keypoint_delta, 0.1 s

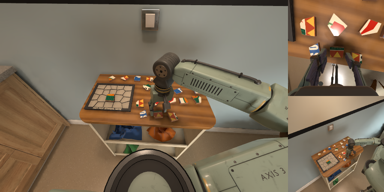R 70 441 302, -1 100 0, 99 1 13, 55. Base. Camera 1341, 0 75 66, 100 0 0

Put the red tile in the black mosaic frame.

R501506500500500500500500500
